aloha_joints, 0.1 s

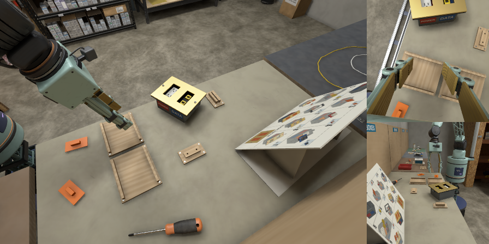R joints 39 33 117 39 22 97, 653 -406 126, 31 5 -95, 16 -99 1, 78. Torso joints 140. Base. Camera 689 -809 570, 25 52 -82, 89 -45 -1
[0.684, 0.574, 2.039, 0.675, 0.384, 1.685, 0.44, 0.140, 0.000, 0.000, 0.000]

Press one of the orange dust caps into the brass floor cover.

[0.769, 0.567, 2.078, 0.839, 0.414, 1.394, 0.44, 0.140, 0.000, 0.000, 0.000]
